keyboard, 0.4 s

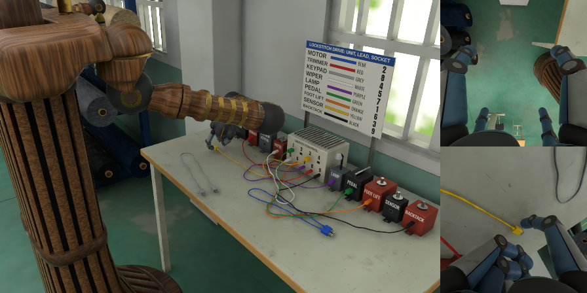R -23 806 1608, -24 91 34, -51 -41 75, 0, tips 0 33 125, 35 0 179, -1 -29 69, -35 0 179. L -581 478 1860, 0 100 0, 99 0 -14, 195, tips 0 110 179, 110 0 179, 0 -110 179, -110 0 179. Base. Camera 1640, -1 45 89, 100 2 0

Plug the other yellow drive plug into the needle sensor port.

R> d1 f10 i1
